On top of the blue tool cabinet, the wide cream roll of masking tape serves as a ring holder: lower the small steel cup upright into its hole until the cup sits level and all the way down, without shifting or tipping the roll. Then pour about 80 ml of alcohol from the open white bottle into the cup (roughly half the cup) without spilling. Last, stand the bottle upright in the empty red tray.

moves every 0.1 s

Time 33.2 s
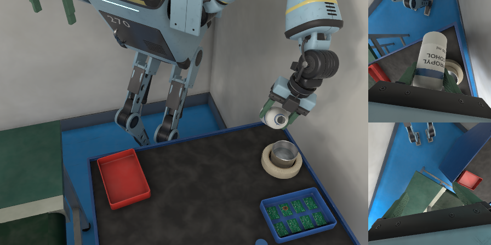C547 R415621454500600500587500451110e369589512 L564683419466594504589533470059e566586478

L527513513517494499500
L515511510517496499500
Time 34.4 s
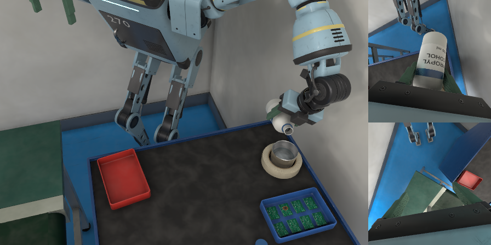C547 R415621455500600500587500451110e369589512 L569690424467587535591540487059e565594463

L499505504513500500500
L499502503514500500500
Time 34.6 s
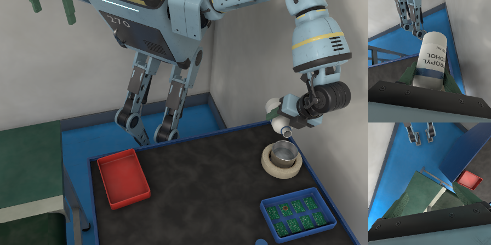C547 R415621454500600500587500451110e369589512 L569691425467583544591541491059e565597459

L500498503515500500500
L500495502513500500500
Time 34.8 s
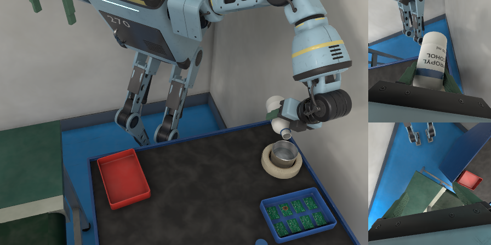C547 R415621454500600500587500451110e369589512 L569690426467578553591542496059e564600455

L500494501510500500500
L499494501508500500500
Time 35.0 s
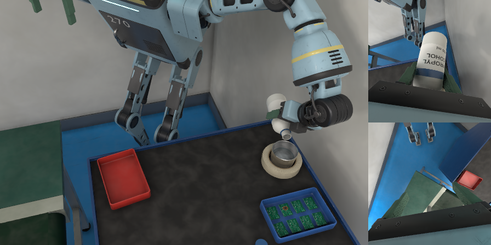C547 R415621454500600500587500451110e369589512 L569689426467575558591542498059e563603453

L499495501507500500500
L500496501506500501500
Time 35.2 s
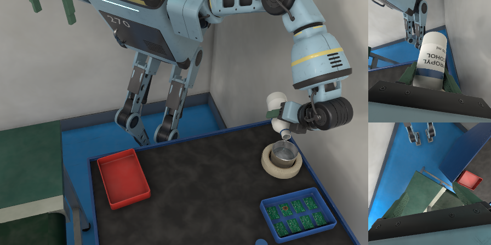C547 R415621454500600500587500451110e369589512 L569688426467572561591542500059e563604451

L500497500504500501500
L500498500502500500500
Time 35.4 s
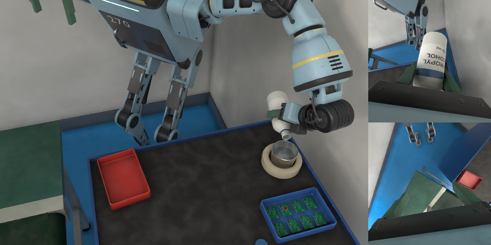C547 R415621454500600500587500451110e369589512 L569687426466570563590543501059e563605450

hold
hold
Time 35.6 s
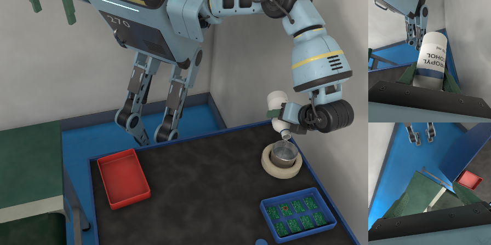C547 R415621454500600500587500451110e369589512 L569687426466570563591542502059e562605450

L500500500
L500504499494500500500
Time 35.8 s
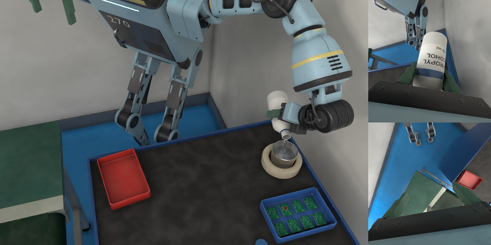C547 R415621454500600500587500451110e369589512 L569687426466570563591542501059e562605450

L500508499488500500500
L500508499483500500500
